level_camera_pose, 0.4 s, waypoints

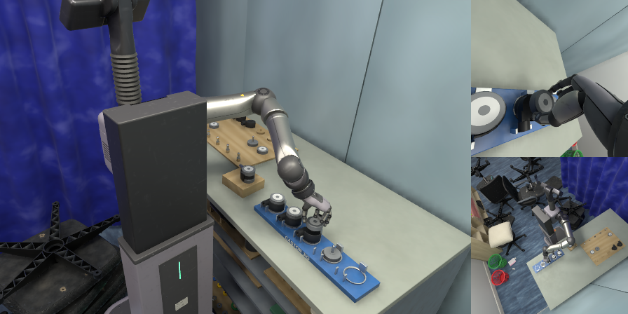R 264 675 786, -1 100 -1, 98 1 -19, 29, tips 13 10 104, 13 67 105, 5 38 53, -8 37 46. Base. Camera 763, 2 51 86, 100 -4 0
R566669447499600499598501481029t500500500i500500500m500500500r500500500 B500500500

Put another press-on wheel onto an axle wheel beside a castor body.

R566669447498600499598501481014t501518497i501482496
